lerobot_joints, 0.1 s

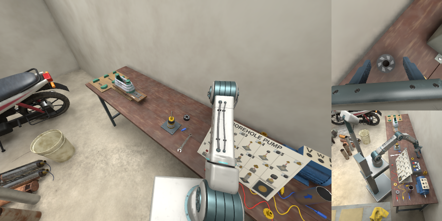R joints 8 61 -8 73 -35 40 -84, 690 -247 74, 7 -51 -86, -99 -15 1, 70. Torso joints 602. Base. Camera 4 154 794, 68 4 -73, 6 -100 0
{"j1.pos": 7.6, "j2.pos": 61.4, "j3.pos": -8.2, "j4.pos": 73.2, "j5.pos": -34.8, "j6.pos": 40.4, "j7.pos": -83.8, "grip.pos": 63, "t1.pos": 602.5, "forward.pos": 0.0, "left.pos": 0.0, "turn_left.pos": 0.0}

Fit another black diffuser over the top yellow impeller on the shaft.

{"j1.pos": 7.5, "j2.pos": 62.2, "j3.pos": -8.5, "j4.pos": 73.0, "j5.pos": -35.0, "j6.pos": 39.6, "j7.pos": -83.3, "grip.pos": 63, "t1.pos": 602.5, "forward.pos": 0.0, "left.pos": 0.0, "turn_left.pos": 0.0}
